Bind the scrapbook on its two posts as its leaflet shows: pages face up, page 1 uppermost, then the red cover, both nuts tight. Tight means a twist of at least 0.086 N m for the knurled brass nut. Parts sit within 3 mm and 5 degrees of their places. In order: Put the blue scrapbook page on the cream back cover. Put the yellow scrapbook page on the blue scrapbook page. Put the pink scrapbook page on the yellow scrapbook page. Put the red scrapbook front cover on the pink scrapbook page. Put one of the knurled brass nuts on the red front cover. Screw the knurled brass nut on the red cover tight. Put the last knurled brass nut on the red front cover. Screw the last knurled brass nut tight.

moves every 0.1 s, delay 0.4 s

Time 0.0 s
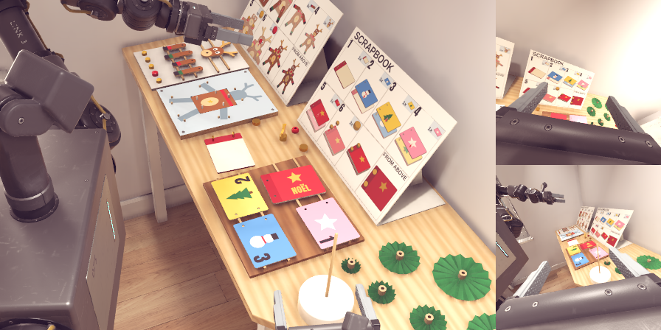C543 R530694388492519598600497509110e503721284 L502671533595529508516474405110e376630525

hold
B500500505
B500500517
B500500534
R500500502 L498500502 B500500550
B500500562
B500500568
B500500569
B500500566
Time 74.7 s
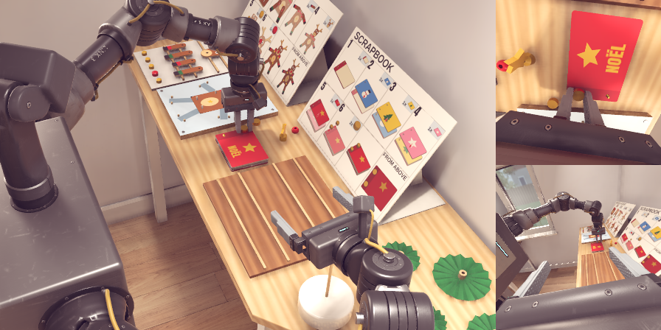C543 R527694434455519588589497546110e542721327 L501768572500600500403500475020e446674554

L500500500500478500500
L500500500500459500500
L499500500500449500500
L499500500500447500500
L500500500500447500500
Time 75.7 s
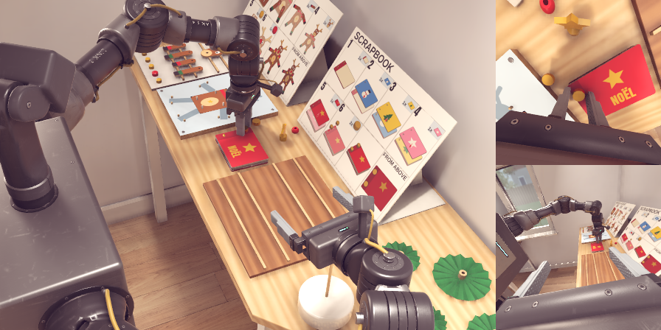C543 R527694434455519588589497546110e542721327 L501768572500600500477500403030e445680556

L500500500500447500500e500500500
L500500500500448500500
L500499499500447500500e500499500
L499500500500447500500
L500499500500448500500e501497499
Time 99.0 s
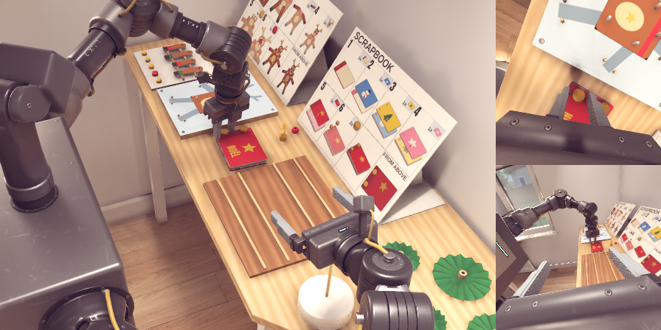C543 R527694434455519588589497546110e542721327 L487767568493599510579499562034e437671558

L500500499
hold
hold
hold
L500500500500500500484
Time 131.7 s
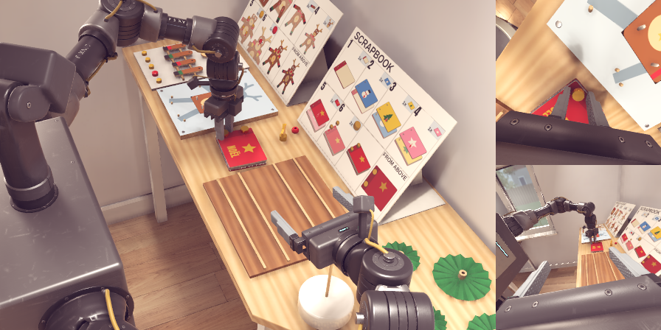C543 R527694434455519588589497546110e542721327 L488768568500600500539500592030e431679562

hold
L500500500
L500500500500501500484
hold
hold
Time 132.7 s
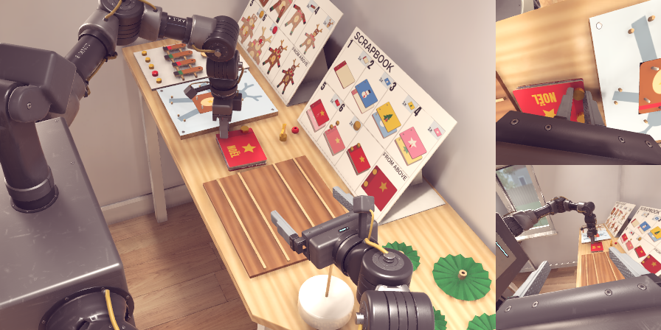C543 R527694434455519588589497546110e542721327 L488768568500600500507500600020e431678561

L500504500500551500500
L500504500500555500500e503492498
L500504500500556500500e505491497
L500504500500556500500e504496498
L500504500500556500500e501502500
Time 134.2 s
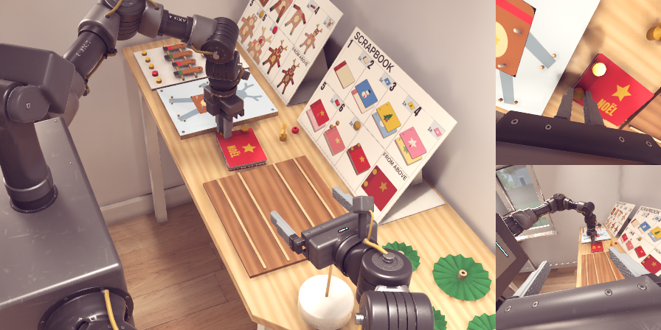C543 R527694434455519588589497546110e542721327 L488768568500600500547500412020e432674561

L501504500499555500500e498502501
L501504500499548500500e499504501
L500504500500534500500
L500504500500524500500
L500504500500520500500
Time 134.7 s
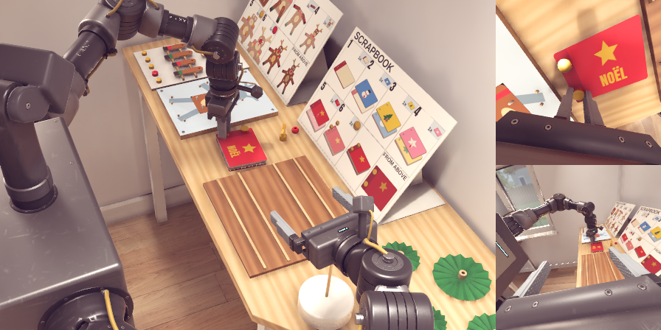C543 R527693434455519588589497546110e542721327 L488768568500600500449500414020e432674561

L500503500500516500500
hold
L500503500499503500500
hold
hold
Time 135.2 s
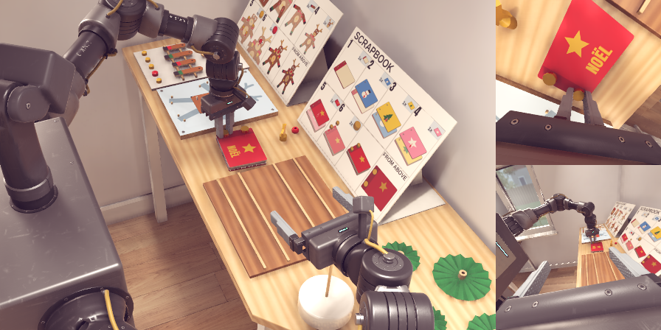C543 R527694434455519588589497546110e542721327 L488768568500600500417500445020e432674560

L500503500500508500500
L500503500500514500500
L500503500500510500500
L500503500500504500500
hold
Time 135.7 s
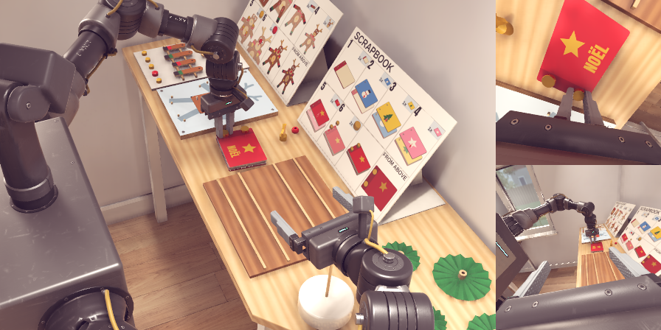C543 R527694434455519588589497546110e542721327 L488768568500600500413500450019e432674560

hold
L500503500500508500500
L500503500500514500500
L500503500500511500500
hold
hold
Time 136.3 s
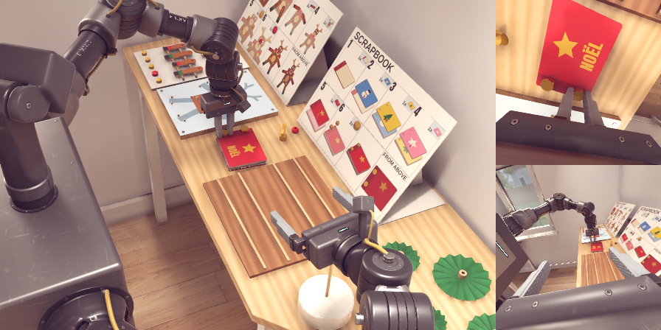C543 R527694434455519588589497546110e542721327 L488768568500600500409500459019e432673560

L500503500500508500500
L500503500500514500500
L500503500500511500500
hold
hold
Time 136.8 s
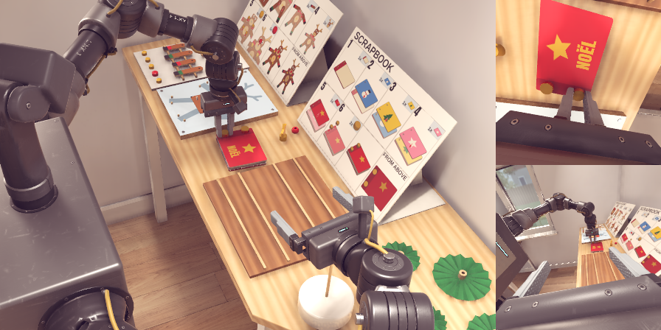C543 R527694434455519588589497546110e542721327 L488768568501600500404501474019e432673560

L500501500500501500515
L500500500
hold
hold
hold
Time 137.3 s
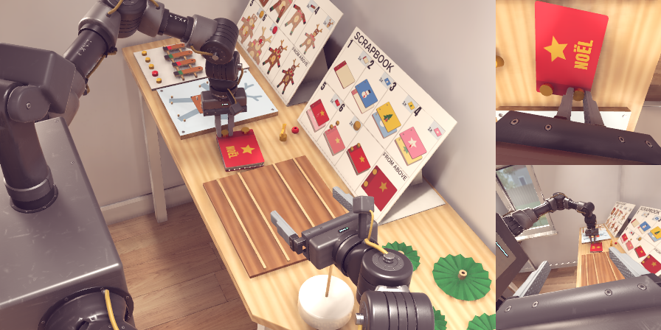C543 R527694434455519588589497546110e542721327 L488768568501600500401501483019e433672560

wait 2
L500496500
L499491500500500500540
L496482496500500500540
L492473491500500500540
L487466485500500500540
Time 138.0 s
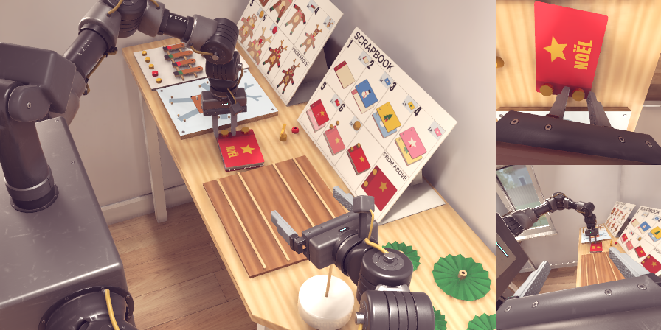C543 R527694434455519588589497546110e542721327 L488768568501600500401501483034e432672560

L482462480500500501540
L481462478499500501540e478477499
L481464479499500500530
L485473484
L490483490
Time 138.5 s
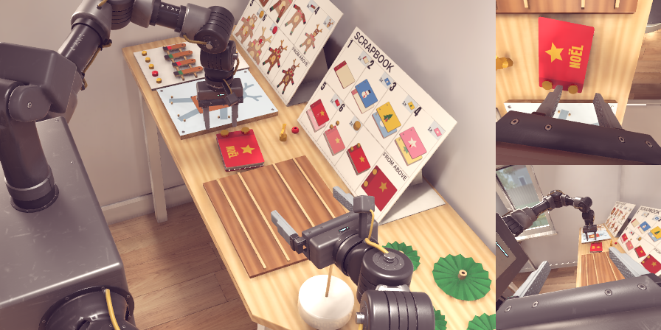C543 R527694434455519587589497546110e542721327 L484755563501600500401501483073e425664561

L496492495
L499498499500500501500
L500500500
hold
hold
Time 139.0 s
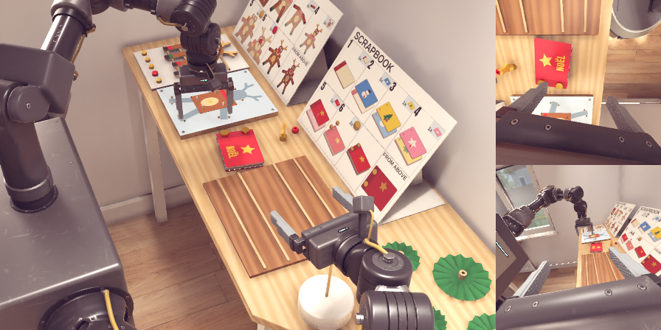C543 R527693434455519588589497546110e542721327 L476741555501600500401501484110e417658560

hold
hold
hold
hold
hold
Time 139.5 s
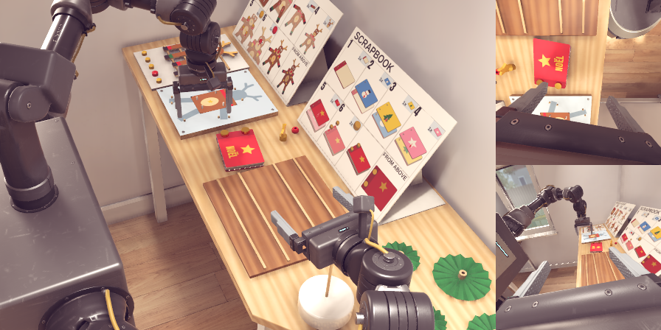C543 R527694434455519588589497546110e542721327 L476741555500600500401500484110e417658560

hold
hold
hold
hold
hold
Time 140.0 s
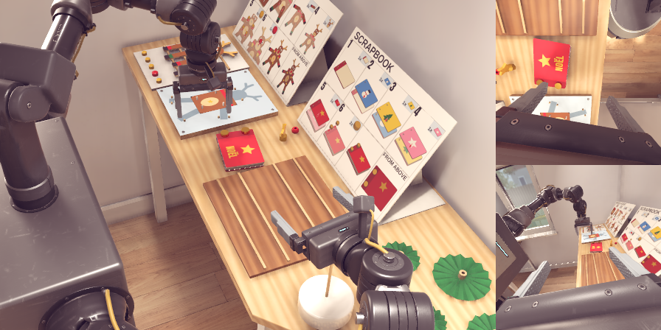C543 R527694434455519588589497546110e542721327 L476741555500600500401500484110e417658560

done
